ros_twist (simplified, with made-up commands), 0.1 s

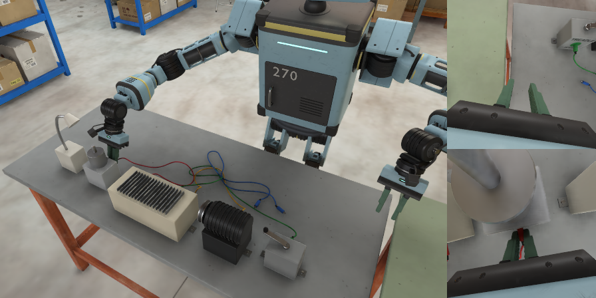R 546 -551 58, 34 0 -94, -1 -100 0, 11. L 414 398 174, 41 -7 -91, -18 -98 -1, 32. Base. Camera 1132 284 911, -65 -38 -66, -49 87 -1

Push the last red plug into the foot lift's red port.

right_twist: {linear: {x: 0.000, y: 0.000, z: 0.000}, angular: {x: 0.00, y: 0.00, z: 0.00}}
right_gripper: {position: 0.031}
left_twist: {linear: {x: 0.000, y: 0.000, z: 0.000}, angular: {x: 0.00, y: 0.00, z: 0.00}}
left_gripper: {position: 0.032}
cmd_vel: {linear: {x: 0.002, y: 0.000}, angular: {z: 0.01}}
